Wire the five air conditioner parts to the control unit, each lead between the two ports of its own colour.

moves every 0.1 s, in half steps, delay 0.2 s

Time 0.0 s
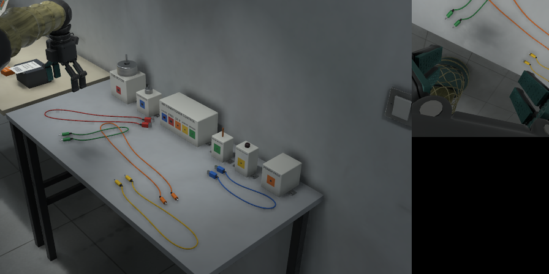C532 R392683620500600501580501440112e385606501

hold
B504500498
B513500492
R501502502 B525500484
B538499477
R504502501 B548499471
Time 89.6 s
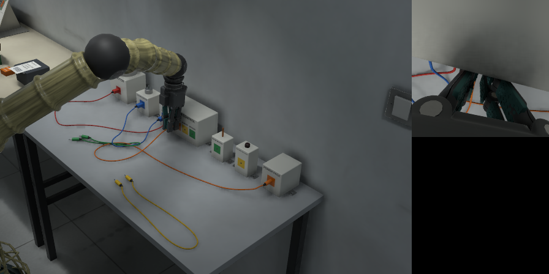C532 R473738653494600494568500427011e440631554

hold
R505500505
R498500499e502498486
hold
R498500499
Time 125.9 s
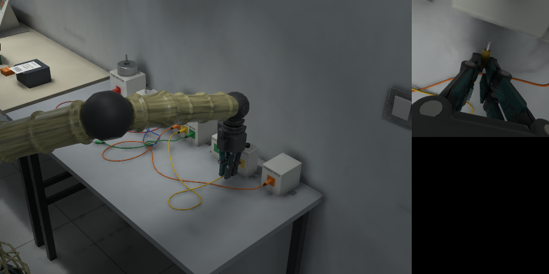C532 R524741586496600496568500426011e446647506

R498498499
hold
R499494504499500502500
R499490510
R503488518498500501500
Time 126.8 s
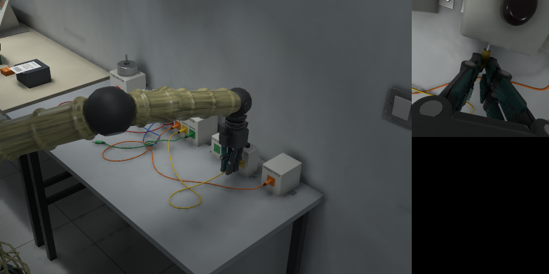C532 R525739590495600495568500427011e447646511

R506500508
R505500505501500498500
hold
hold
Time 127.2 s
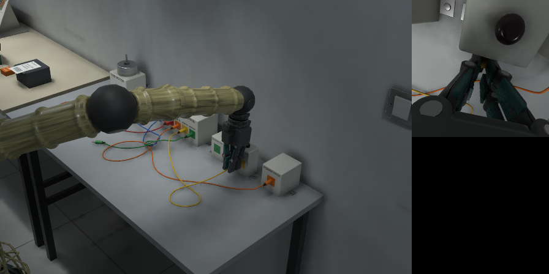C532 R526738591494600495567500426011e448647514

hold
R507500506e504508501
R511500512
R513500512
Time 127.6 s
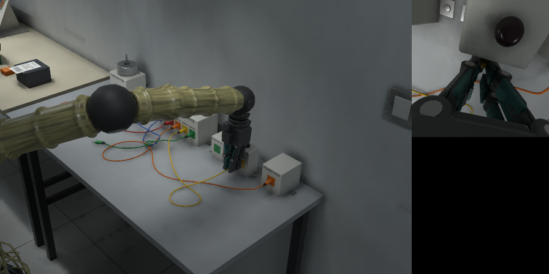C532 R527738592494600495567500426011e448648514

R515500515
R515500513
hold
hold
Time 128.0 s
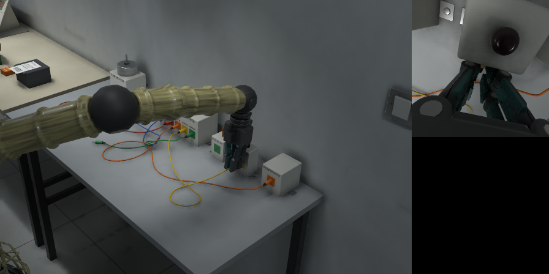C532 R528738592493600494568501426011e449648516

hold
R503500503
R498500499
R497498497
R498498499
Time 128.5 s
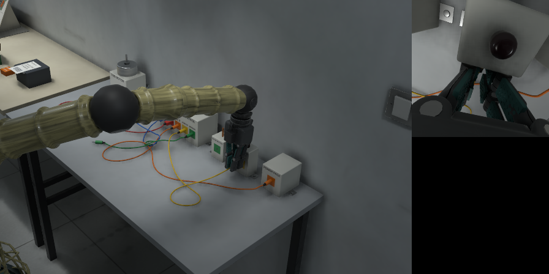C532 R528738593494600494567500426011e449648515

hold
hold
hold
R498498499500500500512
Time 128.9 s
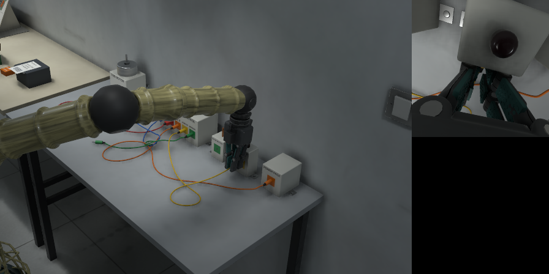C532 R528739593494600495567500426011e449648515

hold
hold
hold
R498498501
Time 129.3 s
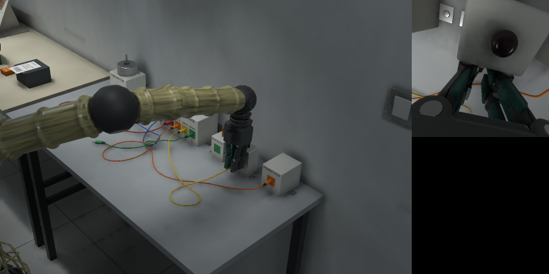C532 R528738592494600495567500426023e449648515

R496488499
R492478498500498500500
R479468500500492500500
R460464507500482500503
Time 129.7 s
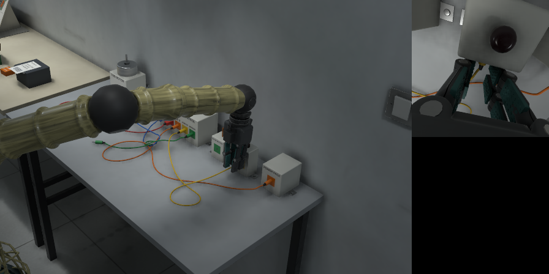C532 R527736592494600495568500426023e448646514

R433474523500466500500e486480475
R410490537500450500504e488484476
R396502543500442500500e490486478
R391504546500438500500e490488483
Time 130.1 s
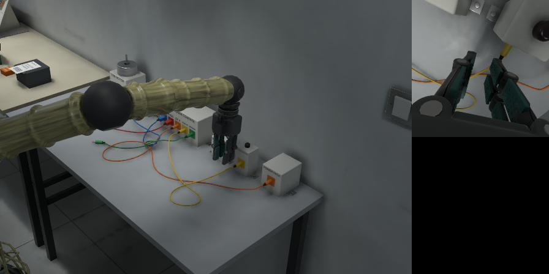C532 R514731597496600494584500445027e445642509

R389504547502436501500e493490490
R389506547501436502503e495490496
R388506549501436502500e497492503
R388508549501436502500e497492510
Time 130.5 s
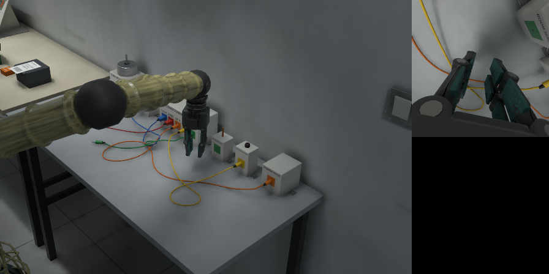C532 R490733607500600493600500490030e443639506

R388508549501438502500e500494515
R391506548501438502503e501494519
R388506549501436502500e503494526
R388508549501436502500e503494532
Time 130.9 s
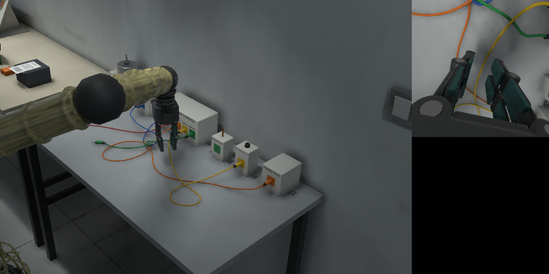C532 R466734617503600495593500537033e443637509

R388508549501436502500e504494538
R391508548501436502503e504496545
R391508548501436504500e504496551
R390508550501438504500e502496557
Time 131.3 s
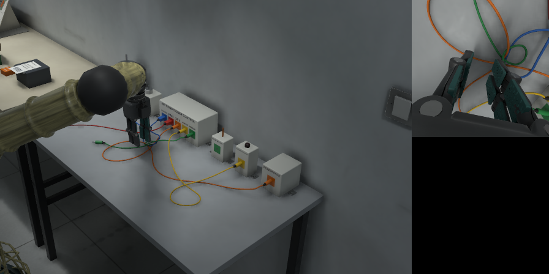C532 R442736628505600497564500577036e443635518

R393506548501440502500e501496561
R401506542501444502500e501498561
R426506533501458504500
R454504522501472502500
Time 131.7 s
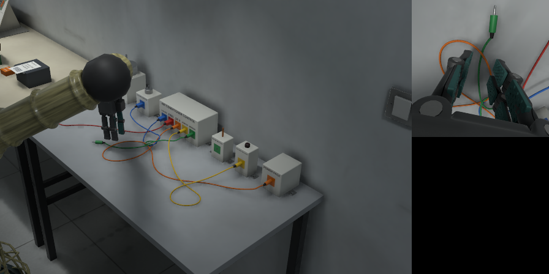C532 R418737638505600499523500597036e443634531

R476502510501486502500
hold
R499500502
hold
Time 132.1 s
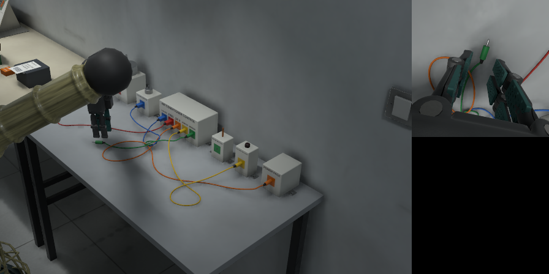C532 R412737641503600500510500599036e443633536

hold
hold
R500510500
R501522502499500498493
R501536502
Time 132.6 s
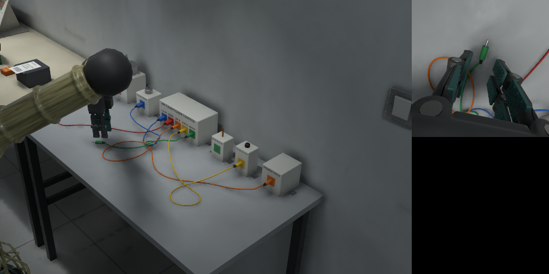C532 R412738641503600500511500599036e443634536

R501542502499500498500e508516517
R500534500501500498500e506516514
R500522500e505510505
R500512500e503506503
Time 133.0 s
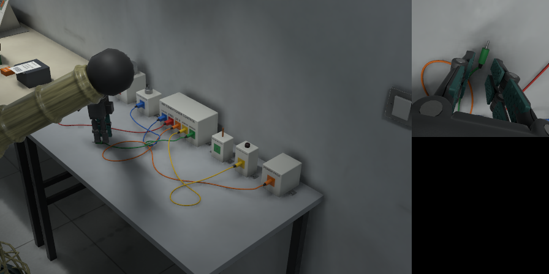C532 R412746642505600499511501599029e444637540

R500508500
hold
hold
R500500500500500500471
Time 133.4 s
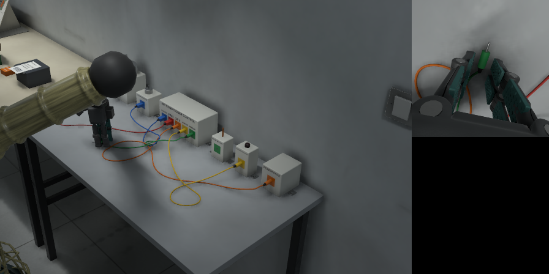C532 R413748642505600499511500599029e445637540

hold
hold
hold
hold
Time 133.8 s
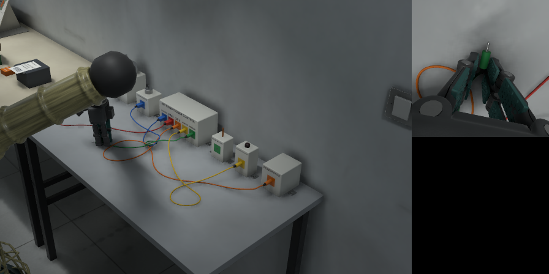C532 R413748642505600499511500599011e445637540

hold
R500492500
R500480500
R504464499500504500500
R514456496500510500500
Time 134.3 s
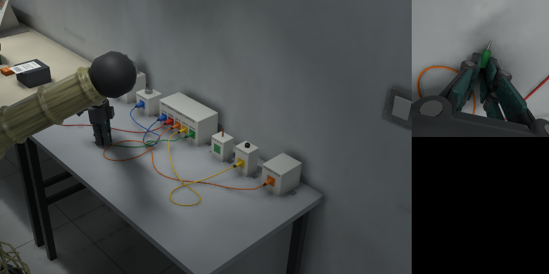C532 R413747641505600499511500599011e444636540

R535460485500526500500e494488463
R560470473498544499500e497494451
R579482462498560499500e499498446
R593490460501570498500e497500445
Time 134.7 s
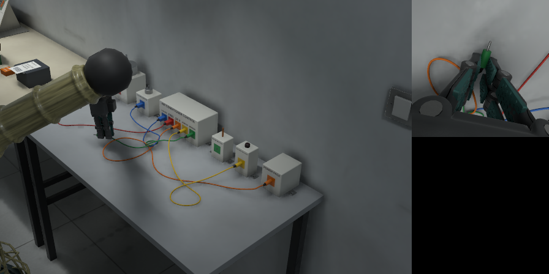C532 R418739639505600499525500597011e443634531

R595492459501574498500e496500447
R598492457499574498500e497500453
R597490459499574498500e495500459
R597492459498574499500e496502463
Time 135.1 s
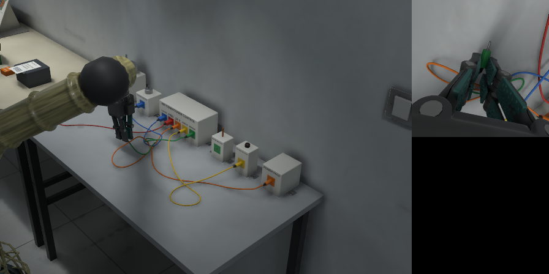C532 R438736630503600497571500571011e443634519

R595492459498574499500e496502470
R598490457499574498500e496500470
R597492459499574498500e495500476
R595492459499574498500e495500480
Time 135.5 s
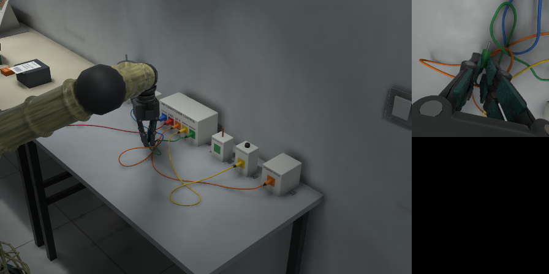C532 R460734620500600495598501521011e442635511

R597492459499572498500e498502485
R595490459499572498500e499500489
R593492460499570498500e501502496
R587496467499564498500e501504502
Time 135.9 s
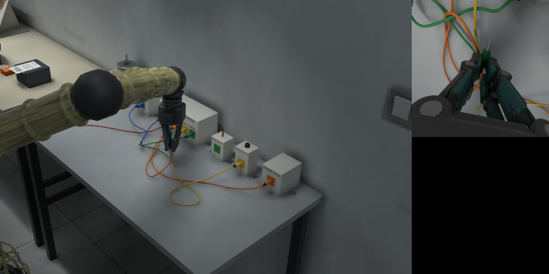C532 R482733611497600495594501466011e442636508

R570508481501548498500
R553522496501532498500
R535530508499516498500
R521534514
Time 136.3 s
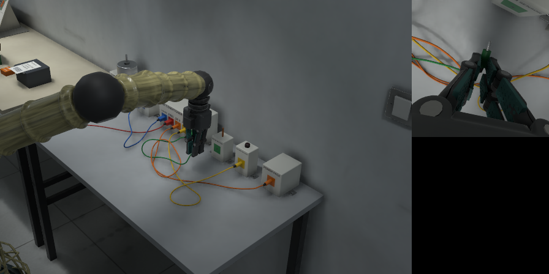C532 R499734604496600497571501430011e443638510

R511526513
R505518510
hold
R499500502
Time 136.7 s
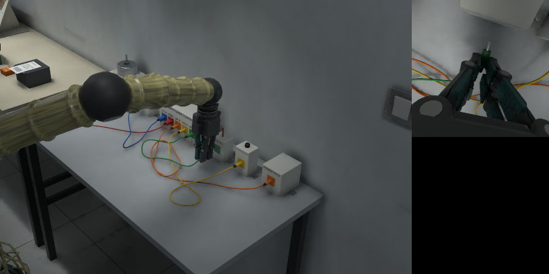C532 R504740607496600496568500426011e445640515

hold
hold
R500496506
R501492511
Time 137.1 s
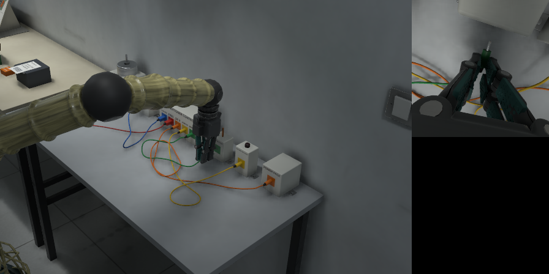C532 R504741607496600496568500427011e445640515

R503490518499500502500
R507490521499502502500e507506521
R511494520e507506521
R514496516e505506518
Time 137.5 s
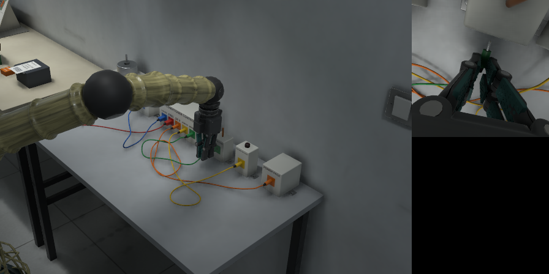C532 R505739610495600496568500426011e446640519

R511498512
R508500509
R505500505
hold
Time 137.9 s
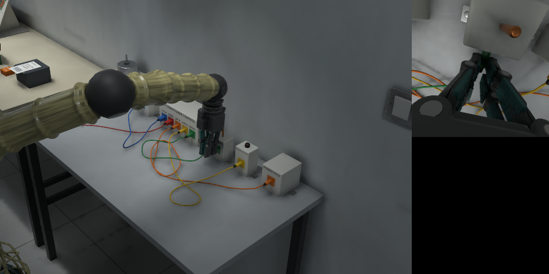C532 R507738613495600496567500426011e446641521

hold
R507500506
R511500512
R515500515
R516500515
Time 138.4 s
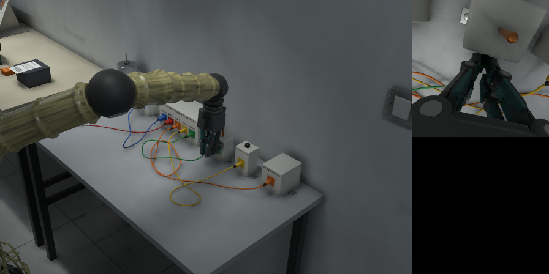C532 R508738613494600496567500426011e447641523

R513500512
hold
hold
R505500504
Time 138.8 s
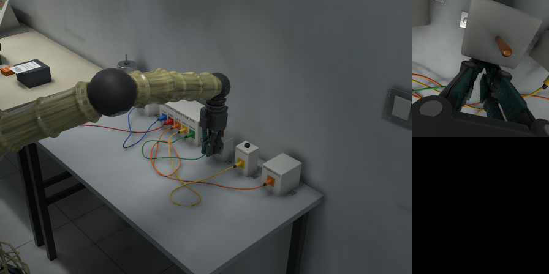C532 R509738614494600495568501426011e447642525

R498500499
R498500499
hold
hold
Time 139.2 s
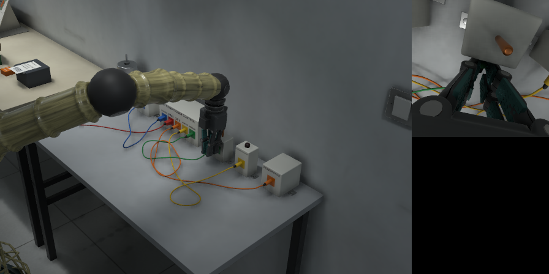C532 R509738614495600496567500426011e447641524

R498498501500498500512
hold
hold
hold
R498494499
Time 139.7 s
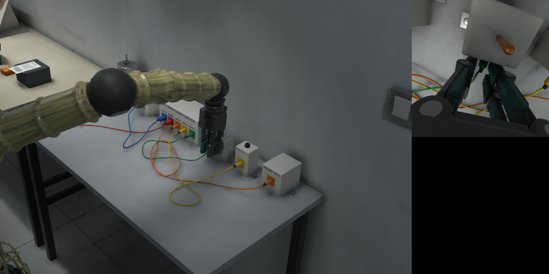C532 R508738614495600496568500426023e447641523

R499486498
R492472491
R482454484500500500503e489482472
R468440472501500498509e481474451
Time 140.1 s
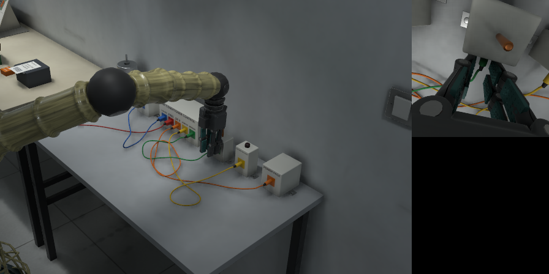C532 R508736613495600496568500426023e446639522

R456432458e471466434
R444430449502502499509e465464419
R437428443502502499500e461468410
R434428440502500499508e457474409
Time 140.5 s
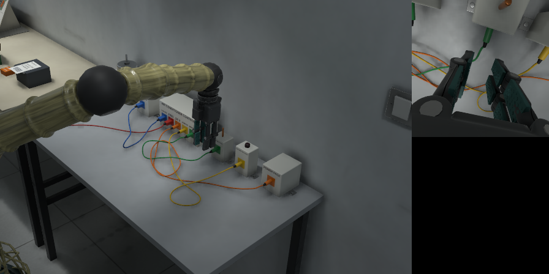C532 R501723606497600497568500426035e440632508

R434430440501500498500e456480408
R434430441501500498508e456486413
R437432444501500498500e459492419
R449446454500500500503
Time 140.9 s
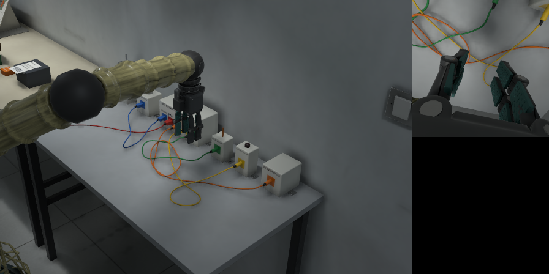C532 R486708593499600499567500426052e430628487

R465462469500500500500
R480480484
R491492493499500502500
hold
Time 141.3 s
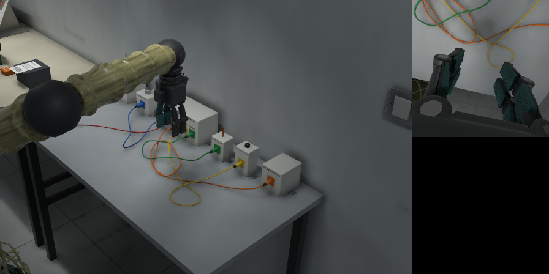C532 R477698584501600500567500426060e424628476

hold
R499498502
hold
hold
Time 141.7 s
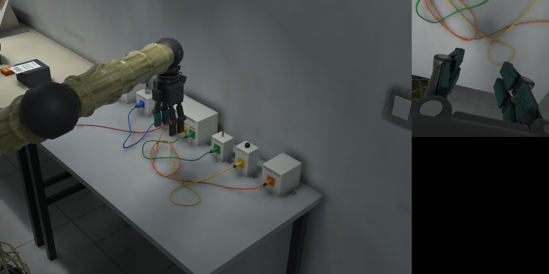C532 R476697584500600500567500426060e424628476

R499498502
hold
hold
hold
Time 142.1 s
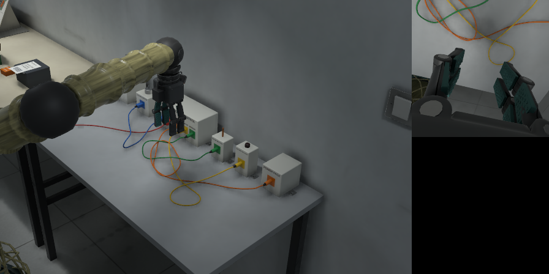C532 R476697584500600500567500426060e424627477

hold
hold
hold
hold
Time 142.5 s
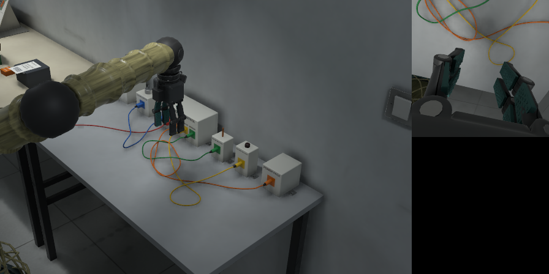C532 R476697584500600500567500426060e424627477

done
